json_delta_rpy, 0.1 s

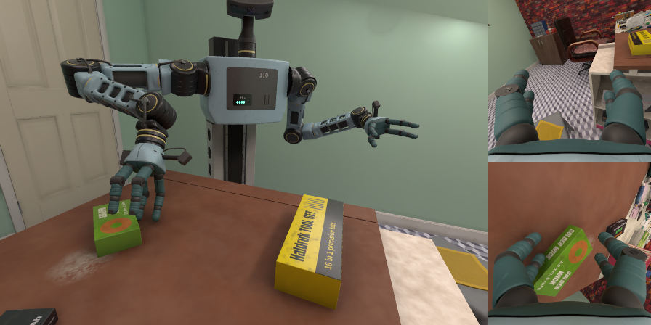R 467 -395 47, 56 -26 -79, 72 -33 61, 82, tips 19 -49 131, 19 49 131, -19 49 131, -19 -49 131. L 393 392 137, 93 -33 -14, -35 -90 -24, 112, tips 19 66 131, 19 -66 131, -19 -66 131, -19 66 131. Camera 914 -361 282, -88 37 -31, 38 93 2

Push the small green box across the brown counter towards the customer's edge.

{"right": {"position": {"x": 3.1, "y": -6.5, "z": 0.0}, "rotation": {"roll": 0.0, "pitch": 0.0, "yaw": 1.6}}}
